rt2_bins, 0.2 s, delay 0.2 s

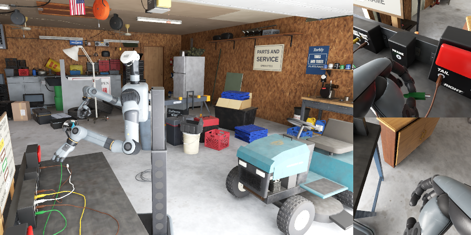R 471 -255 1126, -41 21 -89, 91 -1 -43, 11, tips 17 27 107, 26 65 109, 6 44 75, -13 40 67. L 514 270 979, 43 -37 -82, -35 -91 23, 0, tips 16 -34 107, 25 -55 109, 6 -45 63, -14 -43 56. Base. Camera -84 1728 1597, -9 -97 -24, -100 9 1

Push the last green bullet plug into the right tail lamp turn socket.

0 128 128 128 128 128 128 227 128 128 128 128 128 128 128 128 128 128 128 128 132 115 130 121 128 155 255 128 128 128 128 128 128 128 128 128 128 128 128 128 128 128
